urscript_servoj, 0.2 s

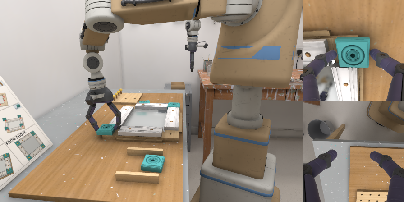R joints 118 50 -121 114 -74 12 37, 356 -348 171, 0 0 -100, -40 92 0, 57, tips 0 -37 146, 0 37 147. L joints 90 32 -113 75 -70 10 -24, 425 313 52, -9 -3 -100, 92 39 -10, 58, tips 0 37 146, 0 -37 146. Torso joints 531. Base. Camera -98 830 374, 51 -81 -30, -85 -52 -3
servoj([2.0520, 0.8746, -2.1081, 1.9844, -1.2983, 0.2015, 0.6457]) # right
rq_move(139) # right
set_thumb([0.000, -0.037, 0.146]) # right
set_index([0.000, 0.037, 0.147]) # right
servoj([1.5744, 0.5653, -1.9661, 1.3013, -1.2238, 0.1804, -0.4232]) # left
rq_move(139) # left
set_thumb([0.000, 0.037, 0.146]) # left
set_index([0.000, -0.037, 0.146]) # left
set_torso([0.531])
set_base([0.000, 0.000, 0.0000])

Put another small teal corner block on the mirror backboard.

servoj([2.0522, 0.8752, -2.1081, 1.9854, -1.2985, 0.2014, 0.6461]) # right
set_thumb([0.000, -0.036, 0.146]) # right
servoj([1.5630, 0.4656, -2.0150, 1.0469, -1.2857, 0.3989, -0.5748]) # left
rq_move(138) # left
set_base([0.000, 0.000, 0.0001])
